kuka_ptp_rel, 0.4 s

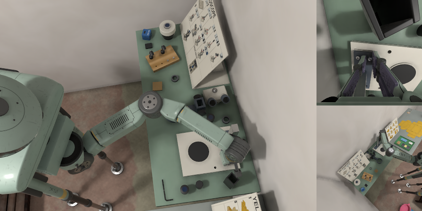R joints -48 100 94 73 84 93 40, 822 145 50, -4 9 -100, -91 -42 -1, 16. Torso joints 599. Base. Camera 708 -187 1295, -18 39 -90, 97 21 -10

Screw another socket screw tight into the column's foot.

PTP_REL {A1 -0.35, A2 1.03, A3 1.34, A4 0.42, A5 -1.68, A6 -1.22, A7 -44.40}
